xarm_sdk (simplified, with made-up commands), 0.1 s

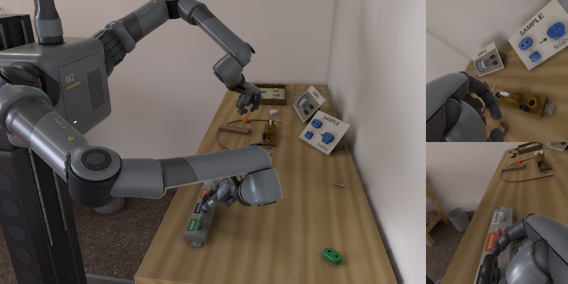R 477 -59 45, -77 2 -64, 9 99 -9, 25, tips 15 17 123, 26 73 125, 6 45 64, -14 43 56. L 519 360 152, -10 23 -97, -54 -83 -15, 3, tips 17 -32 108, 25 -60 109, 6 -44 74, -13 -40 67. Base. Camera 683 -889 592, -21 89 -40, 98 22 -2
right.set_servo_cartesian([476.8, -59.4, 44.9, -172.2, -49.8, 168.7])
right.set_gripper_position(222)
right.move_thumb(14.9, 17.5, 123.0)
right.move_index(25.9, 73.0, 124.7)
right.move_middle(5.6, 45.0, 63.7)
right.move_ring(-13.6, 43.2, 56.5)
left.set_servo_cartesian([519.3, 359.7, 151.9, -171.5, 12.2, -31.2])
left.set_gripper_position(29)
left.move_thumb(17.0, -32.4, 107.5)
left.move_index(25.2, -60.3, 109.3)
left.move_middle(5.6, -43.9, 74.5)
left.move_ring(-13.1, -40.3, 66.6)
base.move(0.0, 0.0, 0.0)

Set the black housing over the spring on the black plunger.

right.set_servo_cartesian([477.0, -59.3, 41.0, -172.2, -49.7, 168.6])
right.set_gripper_position(86)
right.move_thumb(17.3, 30.3, 121.1)
right.move_index(24.9, 61.1, 122.4)
right.move_middle(5.6, 45.1, 63.7)
right.move_ring(-13.5, 42.8, 56.5)
left.set_servo_cartesian([519.3, 359.8, 151.9, -171.5, 12.2, -31.2])
left.set_gripper_position(26)
left.move_thumb(17.1, -33.1, 107.5)
left.move_index(24.8, -60.4, 109.3)
left.move_middle(5.6, -43.9, 74.6)
left.move_ring(-13.1, -40.3, 66.7)
